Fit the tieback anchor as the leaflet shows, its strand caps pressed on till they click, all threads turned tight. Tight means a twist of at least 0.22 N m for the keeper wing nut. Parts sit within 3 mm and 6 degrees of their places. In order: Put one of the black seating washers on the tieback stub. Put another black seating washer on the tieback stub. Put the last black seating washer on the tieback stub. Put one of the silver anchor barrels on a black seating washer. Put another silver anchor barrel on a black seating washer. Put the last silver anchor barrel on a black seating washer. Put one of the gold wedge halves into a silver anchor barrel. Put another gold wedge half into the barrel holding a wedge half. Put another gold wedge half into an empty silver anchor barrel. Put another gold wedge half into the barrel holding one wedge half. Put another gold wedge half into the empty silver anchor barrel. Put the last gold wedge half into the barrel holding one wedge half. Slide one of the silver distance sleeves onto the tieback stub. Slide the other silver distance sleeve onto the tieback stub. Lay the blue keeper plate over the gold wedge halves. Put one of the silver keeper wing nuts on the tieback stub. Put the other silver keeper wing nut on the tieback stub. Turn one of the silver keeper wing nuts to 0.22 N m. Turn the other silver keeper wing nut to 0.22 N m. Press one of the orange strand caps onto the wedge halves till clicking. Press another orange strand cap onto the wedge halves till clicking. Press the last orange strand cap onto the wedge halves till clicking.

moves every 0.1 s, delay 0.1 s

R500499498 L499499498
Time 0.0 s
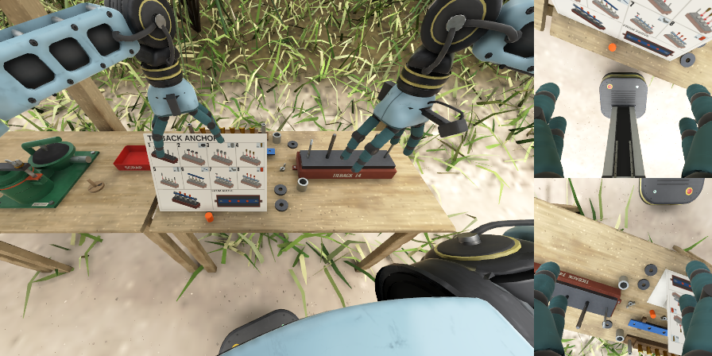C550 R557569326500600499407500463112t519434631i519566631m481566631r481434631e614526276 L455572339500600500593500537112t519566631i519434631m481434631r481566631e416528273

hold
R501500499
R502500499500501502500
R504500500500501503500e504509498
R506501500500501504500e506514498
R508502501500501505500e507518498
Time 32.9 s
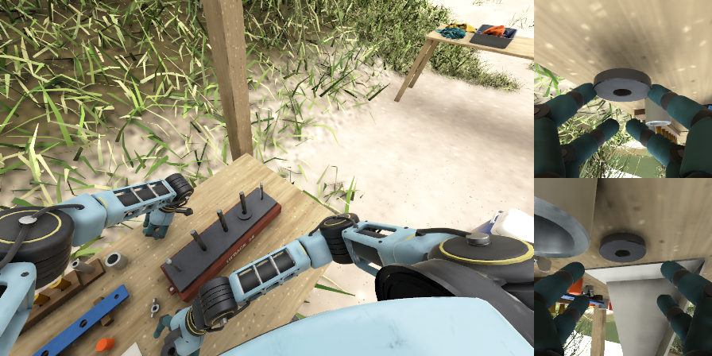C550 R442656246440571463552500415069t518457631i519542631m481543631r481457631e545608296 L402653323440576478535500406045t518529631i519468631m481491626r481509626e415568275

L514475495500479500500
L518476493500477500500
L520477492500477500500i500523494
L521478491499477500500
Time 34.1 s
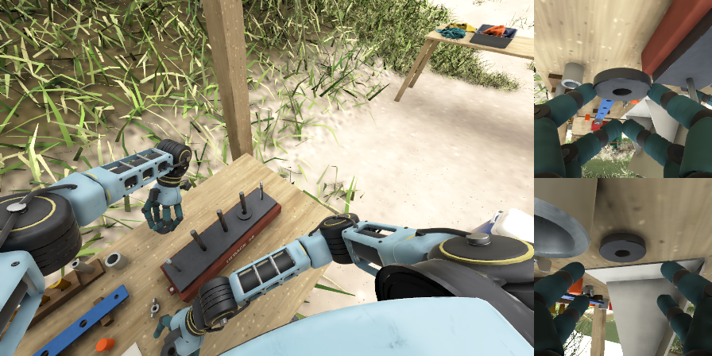C550 R442656246440571463552500415069t518457631i519542631m481543631r481457631e544608296 L422631315474577441591501460045t519529631i519468631m481493626r481507626e419563278

L521479490499477500500e496487500
L521478490499476500500e494483499
L521478490500476500500e490484498
L521478490500476500500
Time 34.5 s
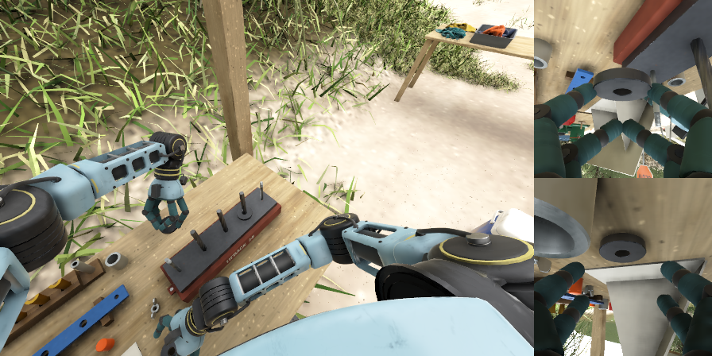C550 R441656246440571463552500415069t518457631i519542631m481543631r481457631e544608296 L429624313490576436599501486045t519529631i519468631m481493626r481507626e416558277

L521479489500477500500
L521479489500477500500
L521479490500477500500
L521478490500477499500t499485496i501523494
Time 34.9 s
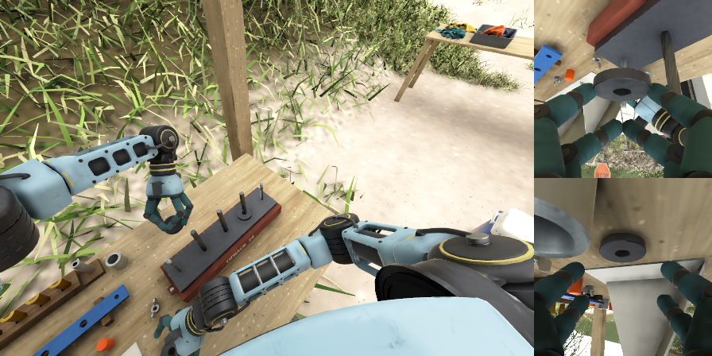C550 R442656246440571463552500415069t518457631i519542631m481543631r481457631e545608296 L437618309508577436599501513045t519529631i519468631m481493626r481507626e410554274

L521478490499477499500i501523494
L521479490499476499500i501523494
L518482491500480500500i502523494
L511489494500488500500i502523494
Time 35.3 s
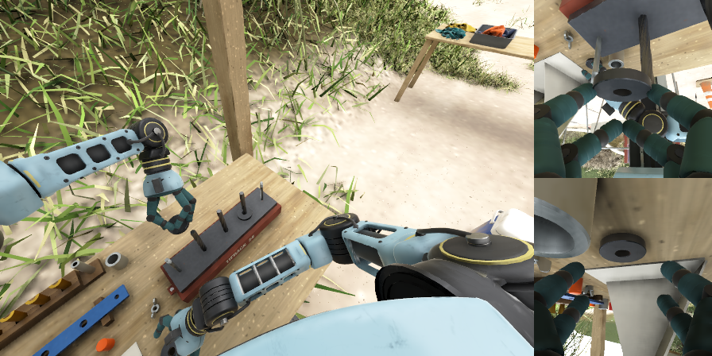C550 R442656246440571463552500415069t518457631i519542631m481543631r481457631e545608296 L444611307525576440592501539044t518529631i519468631m481493626r481507626e403551270

Li502523494
L502498499i502523494
Li502523494
Li502523494
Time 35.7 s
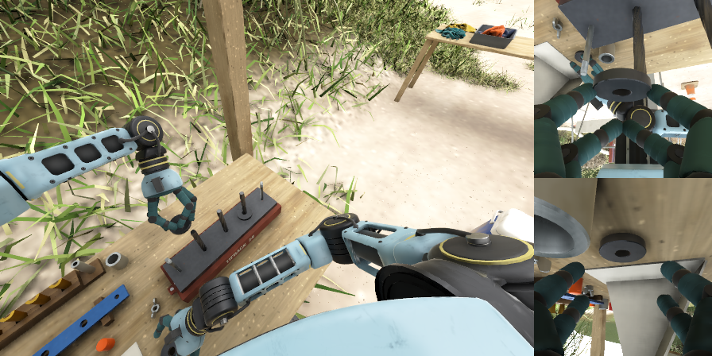C550 R442656246440571463552500415069t518457631i519542631m481543631r481457631e545608296 L445610306527576441590501543044t518529631i519468631m481493626r481507626e402551269

Li501523494
Li501523494
L502500499i501523494
Li501523494
Li501523494
Li501523494
Li501523494
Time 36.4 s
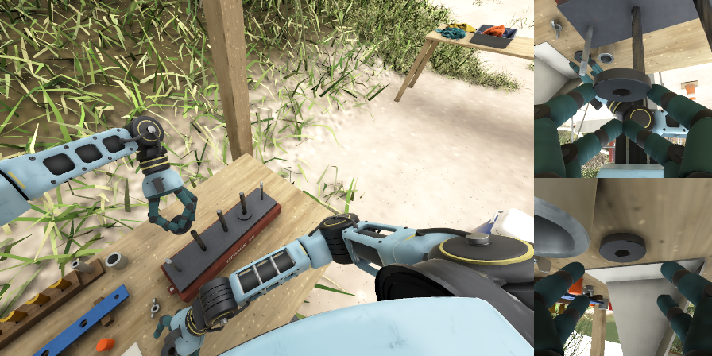C550 R442656246440571463552500415069t518457631i519542631m481543631r481457631e545608296 L445610306527576441590501543044t518529631i519468631m481493626r481507626e402551269

Li501523494
Li501523494
L502498498500499500500i501523494
L508493496500492500500i501524494
L515488493500485500500i501524494
L519491491500481500500i501523494
L519498490500480500500t500486497i501524494e485495486
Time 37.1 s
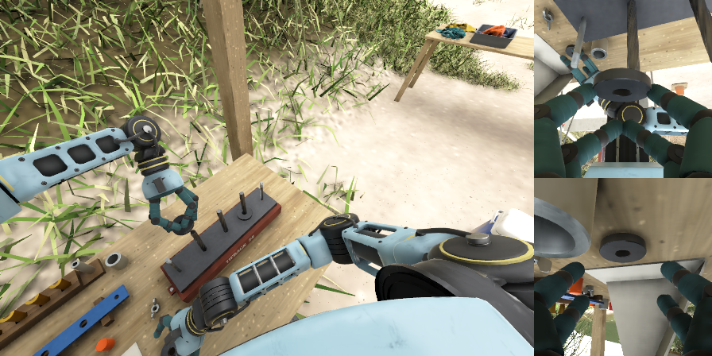C550 R442656246440571463552500415069t518457631i519542631m481543631r481457631e545608296 L449608305535576446584501554044t518529631i519468631m481493626r481507626e399550266

L514508492500481500500i501524494
L508513495500484500500i501524494
L503513497500488500500i501524494
L501510499500491500500i501524494
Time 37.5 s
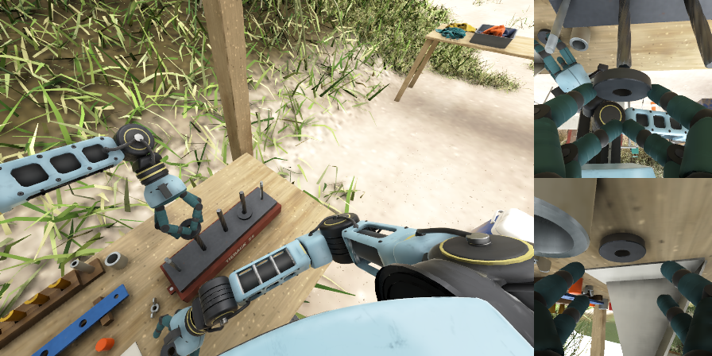C550 R442655246440571463552500415069t518457631i519542631m481543631r481457631e545608296 L453610303544576453572501569045t518529631i519468631m481493626r481507626e394549263

L501506499i501524494
Li501524494
Li501524494
Li501524494
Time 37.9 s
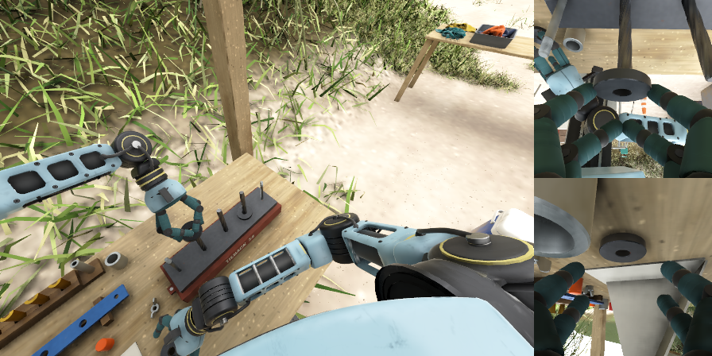C550 R442655246440571463552500415069t518457631i519542631m481543631r481457631e545608296 L453612303547576455569501573045t518529631i519468631m481493626r481507626e393550262

Li501524494
Li501524494
L501501500500500499500i501524494
L500504502498500499500i501524494
L500508502498500498500i501524494
L500511502i501524494
L501520500i501524494
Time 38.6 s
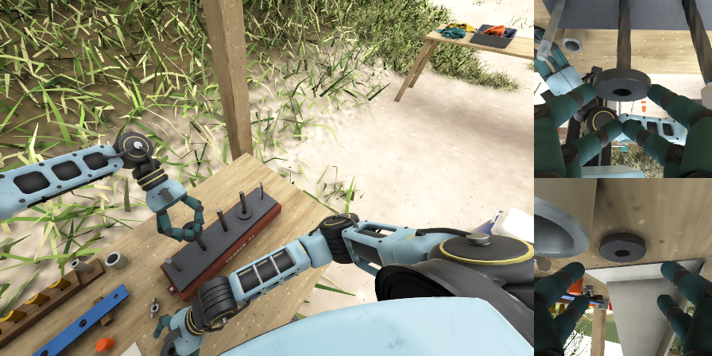C550 R442655246440571463552500415069t518457631i519542631m481543631r481457631e545608296 L453614304548575454569501573045t518529631i519468631m481493626r481507626e394552263

L501532499i501524494
L501544499i501524494
L501552499500499501500i501524494
L501553499i501524494
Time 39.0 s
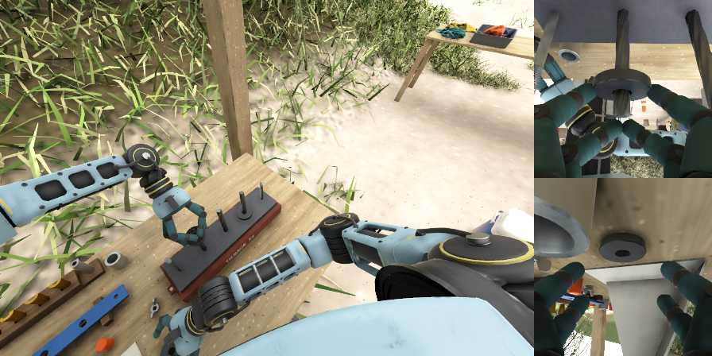C550 R442655247440571463552500415069t518457631i519542631m481543631r481457631e545608296 L453625304548574453569501573045t518529631i519468631m481493626r481507626e397559264

L501548499i501524494
L501539499i501524494
L501529499i501524494
L501519499i501524494
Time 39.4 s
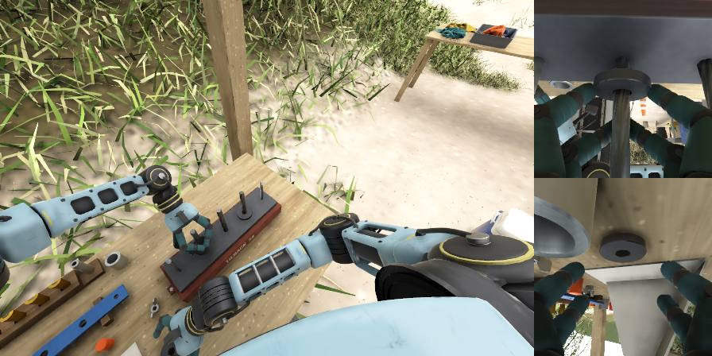C550 R442655246440571463552500415069t518457631i519542631m481543631r481457631e545608296 L453641304548574453568501573045t518529631i519468631m481493626r481507626e400567266

L501510499i501524494
Li501524494
Li501524494
Li501524494
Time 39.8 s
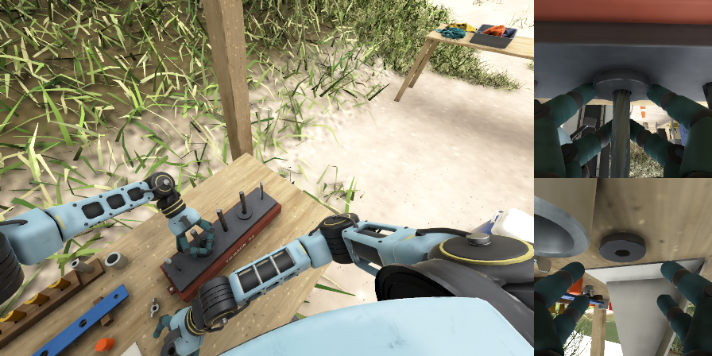C550 R441655247440571463552500415069t518457631i519542631m481543631r481457631e544608297 L453645304548575454568501573044t518529631i519468631m481493626r481507626e401568266

Li501524494
R500501499 Lt500489498i501518496m500501499r500499499
R498506498 Lt500496499i500506499m500501500r500499500
R494512496 L501500499t500501500i500499500m500499500r500501500
R491516495e489500494 Lt500503500i500497500m500497500r500503500
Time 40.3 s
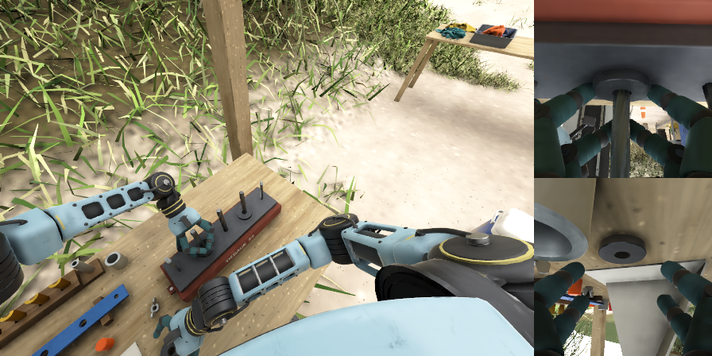C550 R440657246440571463552500415069t518457631i519542631m481543631r481457631e543609296 L453645304548575454568501573047t518530631i519467631m481492626r481507626e401568266

R490518493 Lt500505500i500495500m500495500r500505500
R492515494 Lt501518500i500484500m500472504r500529504
R495511495 L500497499t501529499i500472499m500462505r500538505
R497506497500500500500 L501482499t501529497i500471497m500466503r500534503
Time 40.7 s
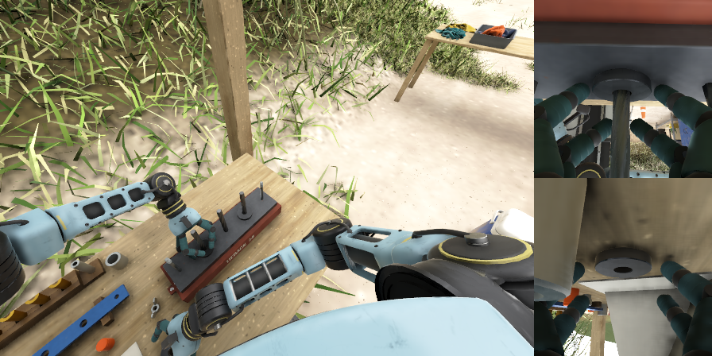C550 R437663244440571463553500415069t518457631i519543631m481543631r481457631e540610293 L453645304548575454568501573078t518547631i519453632m481471630r481529630e401569266

L501465499501500501500t501517498i500490499m500479501r500521501
L501447499503501503500t500497501i500505500e486467496
L500437498504501504500t500489502i500510501r500505500e484459492
L499432496504500505500m500498500
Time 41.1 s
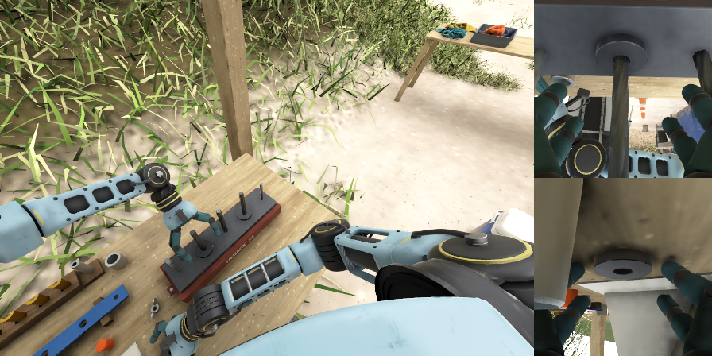C550 R437663244440571462553499415069t518457631i519543631m481543631r481457631e539610293 L453631304546577456568501573095t519556631i519445631m481451631r481549631e396559264

L495432494504500505500i500504500
L484441485504500505500t500498500
Ri500501501 L471453476504501505500
L459474466504500504500
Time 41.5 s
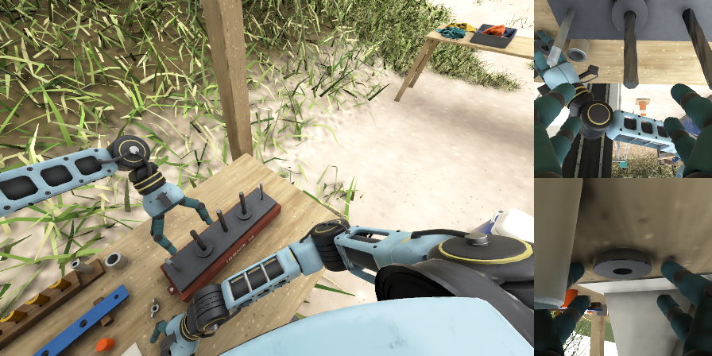C550 R437663244440571462553499415069t518457631i519543631m481543631r481457631e539610293 L448611300541583461568501573086t519551631i519449631m481450631r481550631e389547257

L451493460504500505500
Rt501500500 L448507458504500505500
L447514457504501505500e476503445
L447516457504501505500e480503442
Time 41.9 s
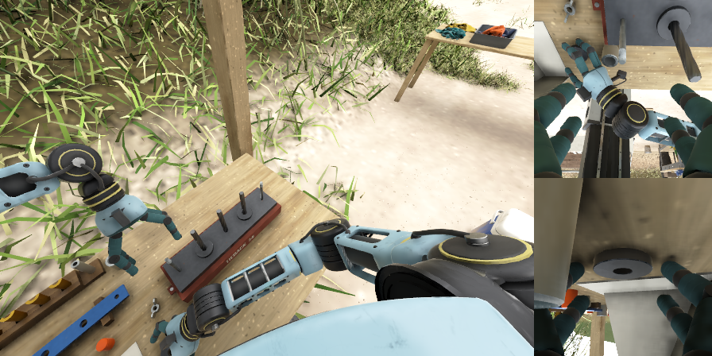C550 R437663244441571462553499415070t519457631i519543631m481543631r481457631e539610293 L431610287536587466568500573086t519551631i519449631m481450631r481550631e379546239

L447517457504501505500
L448517457504501506500
L448518457504501506500
L448518457504500506500
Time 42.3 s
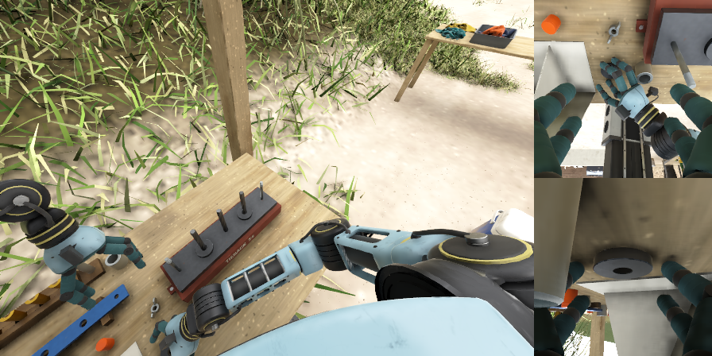C550 R437663244441571463553499415070t519457631i519543631m481543631r481457631e539609293 L414616273531590471568500573086t519551631i519449631m481450631r481550631e375548218

L448518456504500506500
L448517457505500506500
L448517457505501506500
L447517457504501506500
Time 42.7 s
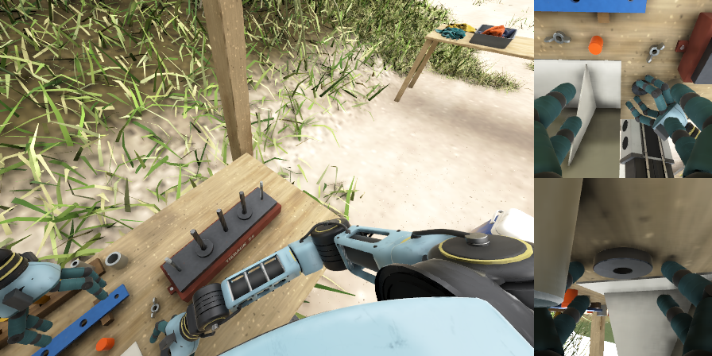C550 R437663244441571463553500415070t519457631i519543631m481543631r481457631e539609294 L396622260526594477568499573086t519551631i519449631m481450631r481550631e377553198

Rt499500500 L447518456504501506500
L447518456504500506500e519511457
L447518456504500506500e520510460
L448517456504500506500e519509467
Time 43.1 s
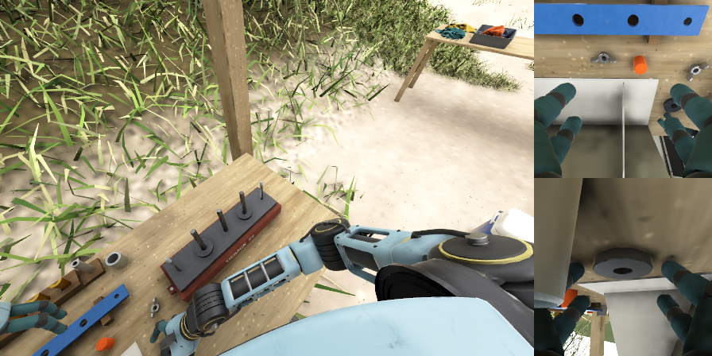C550 R437663244441571462553499415070t518457631i519543631m481543631r481457631e539609294 L378628246520596482568499573086t519551631i519449631m481450631r481550631e383557183

L448517456504500507500e518507472
Rt501500500 L448518456504501507500e516506477
L447518456504501507500e514505481
L447518456504500506500e511504486
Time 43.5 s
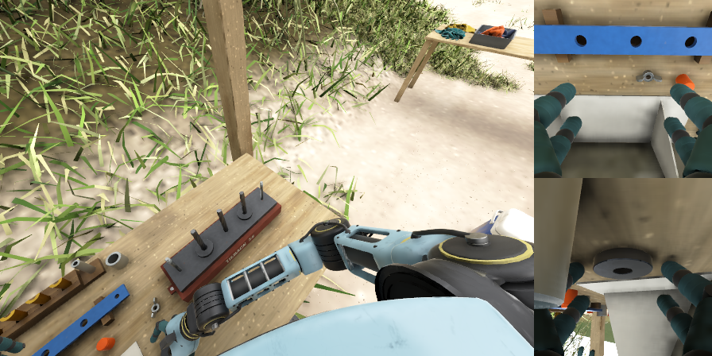C550 R437663244441571462553499415070t518457631i519543631m481543631r481457631e539609294 L360634232514598488568499573086t519551631i519449631m481450631r481550631e388560174

L447517455505500506500e509503489
L448517455505500506500e506503493
L448517455504500507500e503503497
L447517456504500507500e498504503
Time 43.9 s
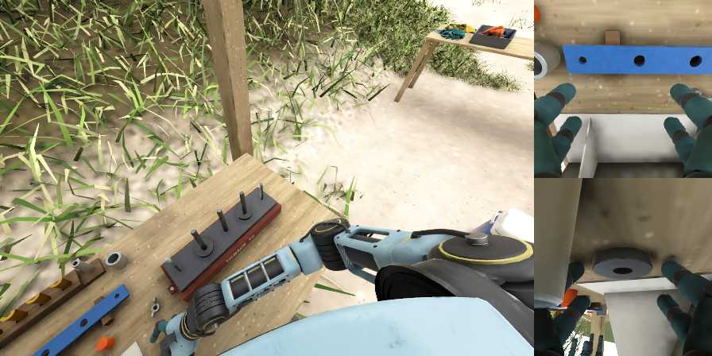C550 R437663244441571462553499415070t519457631i519543631m481543631r481457631e539609294 L342640218509599494568499573086t519551631i519449631m481450631r481550631e391561172

L448517456504500507500e496504506
L449516458504500506500e492504512
L455515461504501506500
L468509473
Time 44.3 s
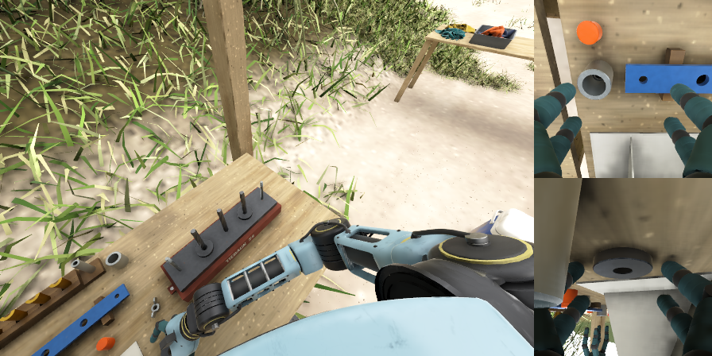C550 R437663244441571462553499415070t519457631i519543631m481543631r481457631e539609294 L325646204503600499568498573086t519551631i519449631m481450631r481550631e388562175

L483504484
hold
hold
hold
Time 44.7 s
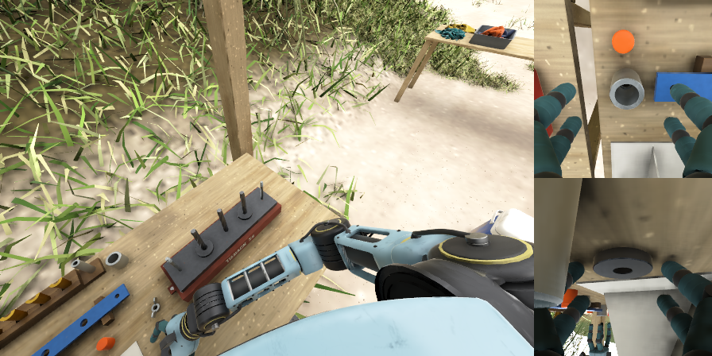C550 R437663244441571462553499415070t519457631i519543631m481543631r481457631e539609294 L321647201501600500569500573086t519551631i519449631m481450631r481550631e387562177

hold
R501502500t500512500i500488500m500488500r500512500
R501501500
R501500500t500512500m500488500r500512500
Rt500512500i500488500m500488500r500512500
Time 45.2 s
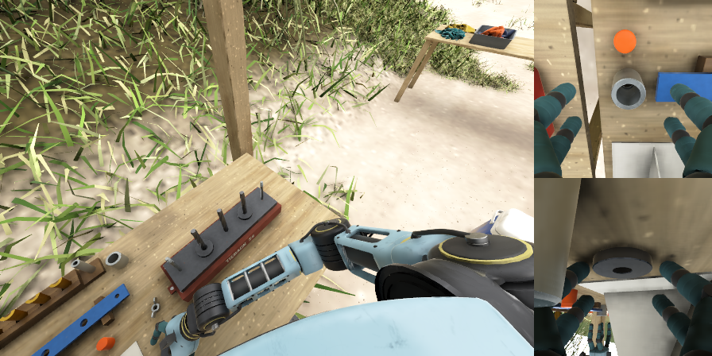C550 R437663244441571463553499415055t519467631i519538631m481534631r481467631e540610294 L321647201500600500569500573086t519551631i519449631m481450631r481550631e387562177

Rt500499500i500488500m500488500r500512500
Rt500497500i500496500m500487500r500512500
Rt500504499i500495499m500497499r500503499
Rt500512498i500488498m500493497r500507497
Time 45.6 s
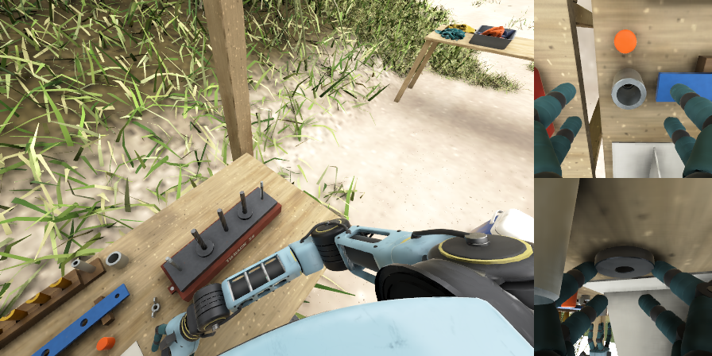C550 R437663244440571463553500415049t519468631i519533632m481520631r481480631e540610294 L321647201500600500569500573086t519551631i519449631m481450631r481550631e387562177

Rt500516496i500480495m500488494r500512494
Ri500478495m500487495r500513495
Rt500515497i500476494m500489496r500511496
Rm500494498r500506498
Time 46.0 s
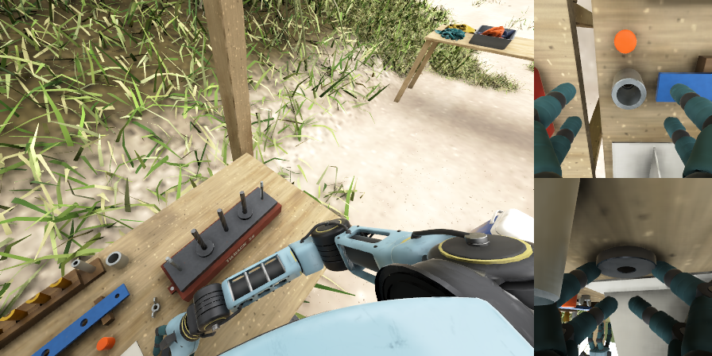C550 R437663244440571463553500415045t519473630i519534631m481509626r481491626e540610294 L321647201500600500569500573086t519551631i519449631m481450631r481550631e387562177

R502500500m500498499r500502499
R502498500r500501500
R501497500
R501495500
